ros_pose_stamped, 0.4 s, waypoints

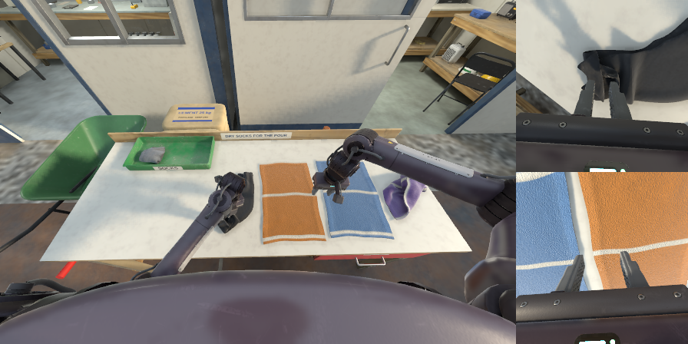R 462 -256 961, 9 0 -100, 4 100 1, 50. L 395 136 881, -16 26 -95, 49 -82 -30, 20. Base. Head 0 54. Camera 128 -1 1570, 58 0 -81, 0 -100 0
right_pose: {position: {x: 0.4617, y: -0.2555, z: 0.9612}, orientation: {x: 0.020, y: 0.999, z: 0.003, w: 0.046}}
right_gripper: {position: 0.0495}
left_pose: {position: {x: 0.3954, y: 0.1359, z: 0.8809}, orientation: {x: -0.953, y: -0.261, z: 0.042, w: 0.147}}
left_gripper: {position: 0.0197}
base: {forward: 0.0000, left: 0.0000, turn_left: 0.000}
head: {pan: -0.001, tilt: 0.949}

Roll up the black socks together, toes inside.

right_pose: {position: {x: 0.4622, y: -0.2557, z: 0.9609}, orientation: {x: 0.020, y: 0.999, z: 0.002, w: 0.046}}
left_pose: {position: {x: 0.3763, y: 0.1680, z: 0.8864}, orientation: {x: -0.961, y: -0.263, z: -0.020, w: -0.079}}
base: {forward: 0.0000, left: 0.0001, turn_left: 0.000}
